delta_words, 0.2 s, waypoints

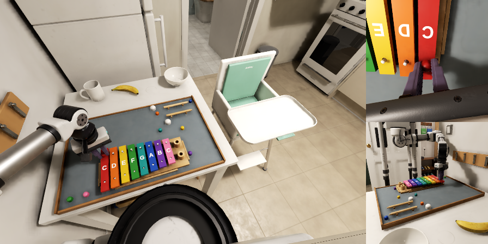R -317 571 288, 0 100 0, -84 0 -54, 16. Base. Camera 646, 0 79 62, 100 0 0

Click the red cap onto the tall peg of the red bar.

R tipaway 0 open 15 B500500500
